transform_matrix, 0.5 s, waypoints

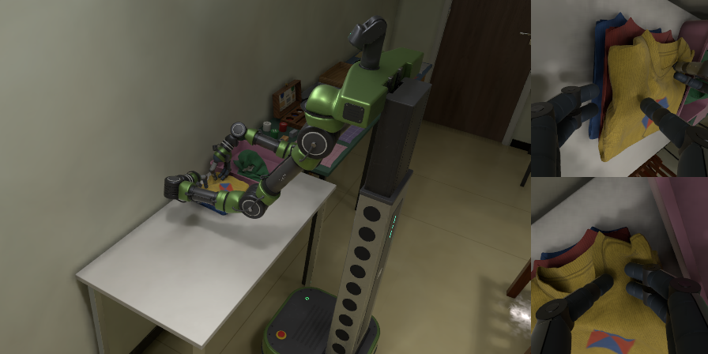R 641 -38 68, 7 13 -99, -36 -92 -15, 12, tips 0 -15 145, 12 14 147, -12 14 147. L 614 123 85, 0 -61 -79, 4 -79 61, 45, tips 0 32 146, 12 -30 147, -12 -30 147. Base. Camera -415 1513 1328, 39 -74 -55, -86 -51 8
right matrix: 0.930 -0.361 0.070 0.641 -0.367 -0.920 0.134 -0.038 0.016 -0.151 -0.988 0.068; gripper: 0.012; thumb: 0.000 -0.015 0.145; index: 0.012 0.014 0.147; middle: -0.012 0.014 0.147
left matrix: 0.999 0.043 0.001 0.614 0.035 -0.793 -0.608 0.123 -0.025 0.608 -0.794 0.085; gripper: 0.045; thumb: 0.000 0.032 0.146; index: 0.012 -0.030 0.147; middle: -0.012 -0.030 0.147
base: 0.000 0.000 0.000

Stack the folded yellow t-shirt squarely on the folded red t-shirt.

right matrix: 0.930 -0.361 0.070 0.641 -0.368 -0.920 0.135 -0.038 0.015 -0.152 -0.988 0.067; gripper: 0.013; thumb: 0.000 -0.015 0.146; index: 0.012 0.015 0.147; middle: -0.012 0.015 0.146
left matrix: 0.999 0.042 0.002 0.613 0.033 -0.768 -0.639 0.089 -0.025 0.638 -0.769 0.088; gripper: 0.044; thumb: 0.000 0.031 0.146
